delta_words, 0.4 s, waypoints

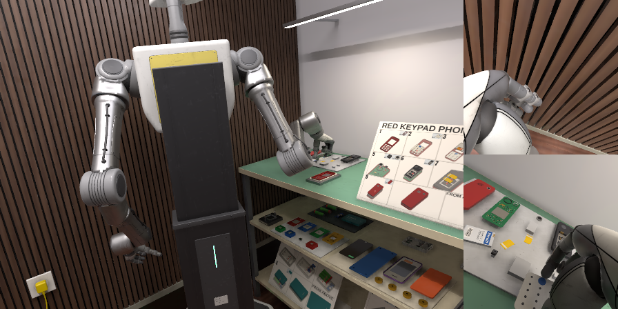R 398 409 1356, -6 99 11, 85 -1 52, 27, tips 15 20 123, 17 78 124, 7 48 70, -11 45 62. L -434 696 1115, 57 66 49, 81 -36 -46, 104, tips 9 10 133, 25 -112 135, 6 -113 135, -11 -113 131. Base. Camera 1319, -3 25 97, 99 11 0

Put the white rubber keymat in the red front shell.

R left 34 up 1 near 98 tipaway 0 close 15t500503500i501495499m500500500r500500500 L right 0m500500500 B500500500
